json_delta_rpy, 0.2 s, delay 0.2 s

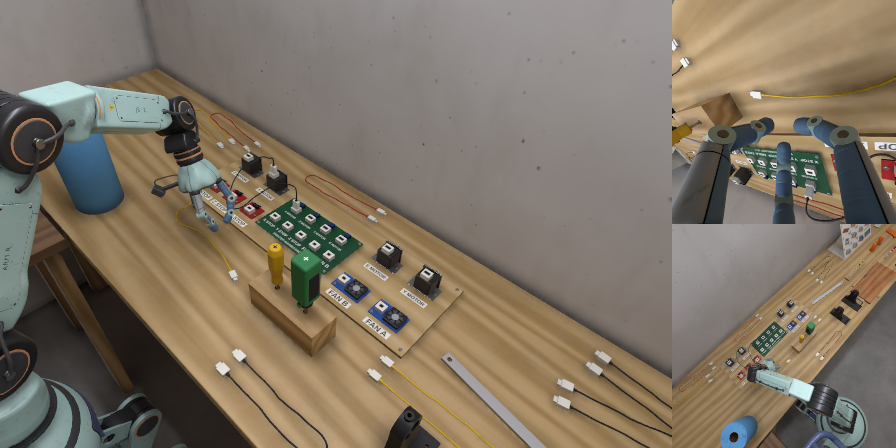R 450 46 951, -2 -44 -90, 76 57 -30, 27, tips 0 -21 147, 18 11 146, -19 11 147. Base. Camera 61 -661 1679, 55 48 -69, 68 -73 4

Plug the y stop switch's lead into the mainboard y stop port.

{"arm": {"position": {"x": -5.0, "y": -13.4, "z": -5.7}, "rotation": {"roll": -3.5, "pitch": 5.8, "yaw": 3.6}}}
